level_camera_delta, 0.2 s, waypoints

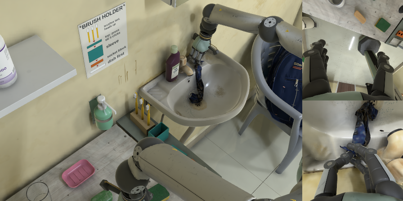R 243 1142 1272, -14 99 0, -70 -10 -71, 0, tips 0 -6 143, 23 -5 144, 0 11 149, -23 -5 144. L -31 921 381, 0 100 0, 53 0 85, 126, tips 0 76 145, 23 -74 147, 0 -74 147, -23 -74 147. Base. Camera 1259, 1 75 66, 100 -1 0

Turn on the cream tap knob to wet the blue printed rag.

R503508501500500499500t500506498i500500500m500486496r500500500 L500500501500500500500 B500500500
